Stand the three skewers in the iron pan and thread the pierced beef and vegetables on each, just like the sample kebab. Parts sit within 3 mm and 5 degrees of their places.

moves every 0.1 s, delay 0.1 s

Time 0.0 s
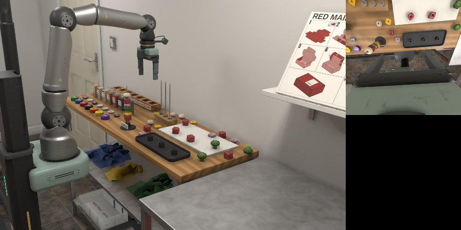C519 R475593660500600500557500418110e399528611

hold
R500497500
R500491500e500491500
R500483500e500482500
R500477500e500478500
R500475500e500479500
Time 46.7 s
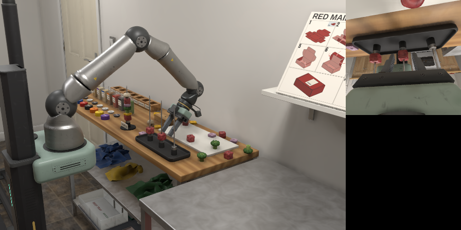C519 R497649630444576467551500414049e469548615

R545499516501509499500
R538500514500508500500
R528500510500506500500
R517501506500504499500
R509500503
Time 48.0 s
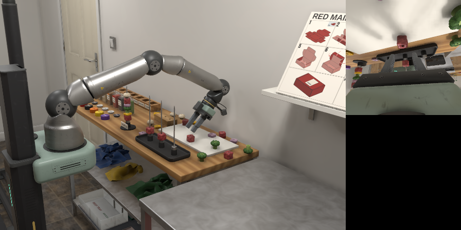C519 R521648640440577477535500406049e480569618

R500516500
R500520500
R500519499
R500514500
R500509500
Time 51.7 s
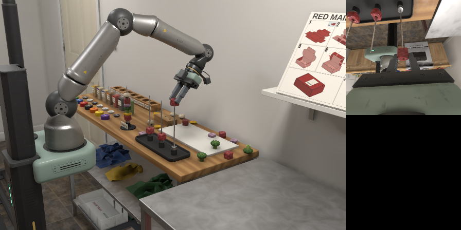C519 R503607607447577464557500418029e454529601

R500526500
R500536500500501500500
R500543500
R500546500
R500546500
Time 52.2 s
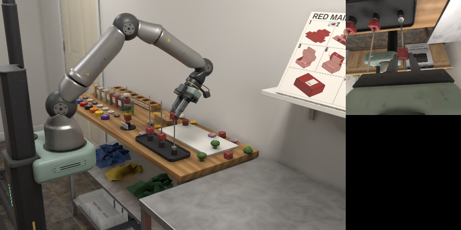C519 R503623607446576464556500417029e460534602

R500544500
R500541500
R500533500
R500525500
R500516500
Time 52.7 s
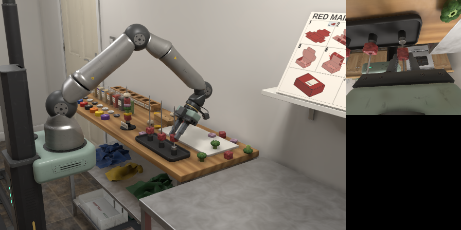C519 R503646607446576464556500417029e468544604

R500508501
hold
R501500500
hold
R500500500
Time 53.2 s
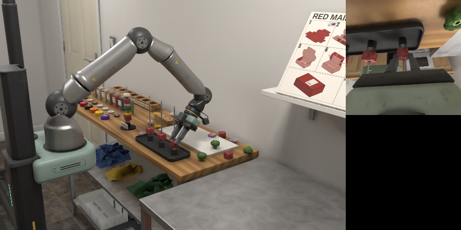C519 R503651607447577464556500417029e470546605

hold
hold
R500500500500500500516
hold
hold
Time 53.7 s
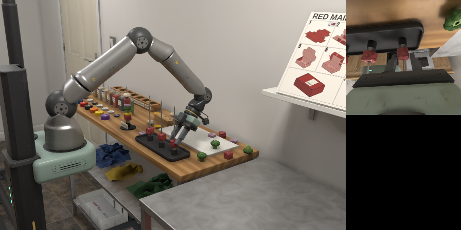C519 R503651607447577464556500417046e470546605

hold
R502498501
R507494505500501499500
R510492513501501499500
R509491525501502499500
R504492538501503498500
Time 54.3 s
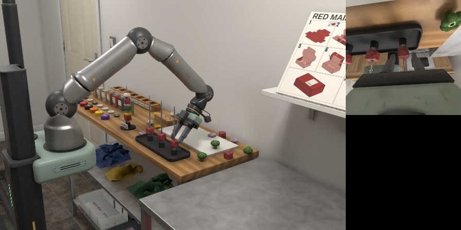C519 R505649609447577465555500417045e470546606

R495497550501505497500
R487502557502506498500
R483506558502507498500
R481507557501508498500
R480507558501509498500
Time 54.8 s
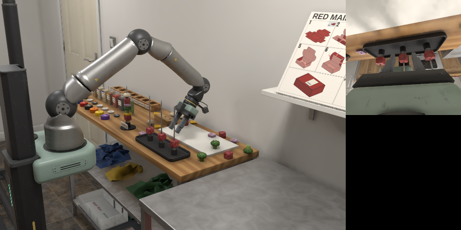C519 R502648636447580472547500412045e469549616

R480507558501509498500e497508520
R480507557501509498500
R480506557501509498500
R480506556501510498500
R481505553502509497500
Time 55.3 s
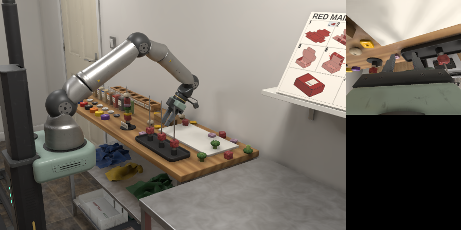C519 R491652668446582482531500405045e466554629

R484505545501508498500
R487503536501506498500
R492502523501504499500
R496501512
R499501505500501500500
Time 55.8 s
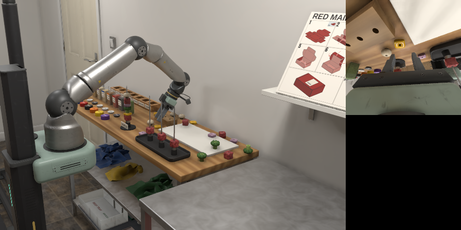C519 R484654691448585490519500402045e463558638

R499500502
hold
hold
hold
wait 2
R500508500
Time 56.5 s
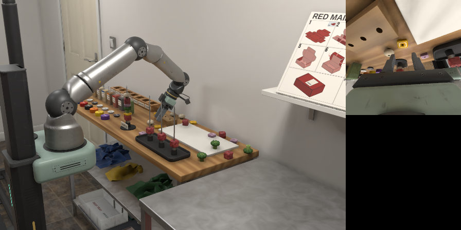C519 R483654692448585491518500402045e463558639

R500516500500501500500
R500520500
R500519500
R500514501
R500509500
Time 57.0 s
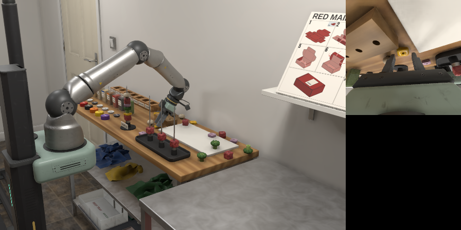C519 R483662692447585491517500401045e464563640

hold
R500501500
hold
R500500500
R500500500500500500485
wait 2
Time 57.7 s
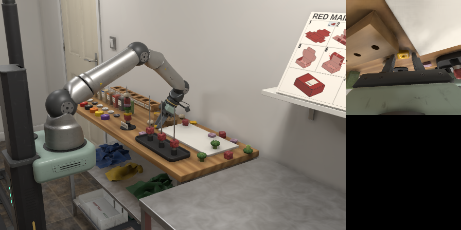C519 R483664692448585491517500401045e465564641

hold
R500499500
R500492499
R500483498
R498470491500498500500
R496459482500496500500
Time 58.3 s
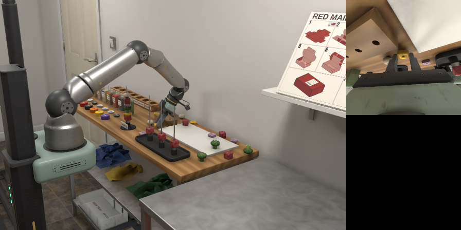C519 R483660692448585491517500401033e464562640

R494452474500494501500
R492451468500492502500
R492451466499490501500
R492450467499490501500
R493450467499490501500
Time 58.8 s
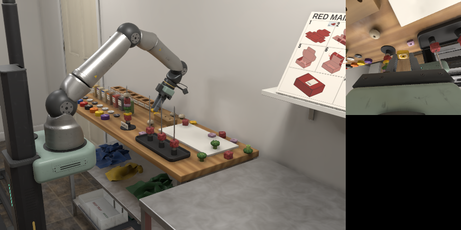C519 R480635678448584485529500404033e456542629

R493451466499489501500
R493454464500489501500
R494458461500489501500
R497471461500490500500
R500484465500491499500
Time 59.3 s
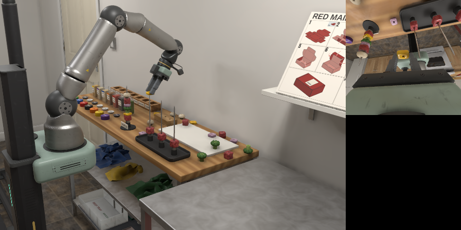C519 R476609658452584475547501412033e443526616

R502495474500493499500
R502501484500496499500
R502502493
hold
hold
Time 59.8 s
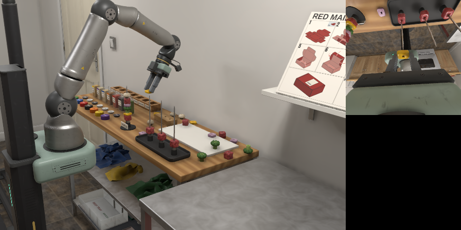C519 R476606646456585470556500417033e438521610

hold
R500505500500499500500
R500509500
R500511500
R500512500
